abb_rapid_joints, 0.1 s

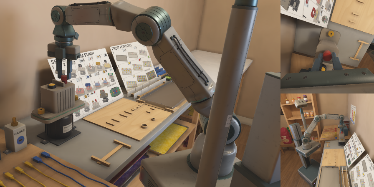R joints -60 37 -30 65 18 82 68, 493 413 249, 1 0 -100, -57 -82 -1, 26. Torso joints 448. Base. Camera -482 594 563, 82 -44 -35, -44 -89 9
MoveAbsJ [-60.2,36.9,-30.1,64.9,17.6,82.2,67.5], vmax, fine, tool0;
g_MoveTo 26.2;
Set_torso [448.0];
Set_base [0.0,0.0,0.0];

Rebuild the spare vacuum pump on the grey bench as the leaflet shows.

MoveAbsJ [-63.4,38.2,-36.6,65.0,21.6,82.9,95.0], vmax, fine, tool0;
g_MoveTo 0.2;
Set_base [0.1,0.1,0.0];
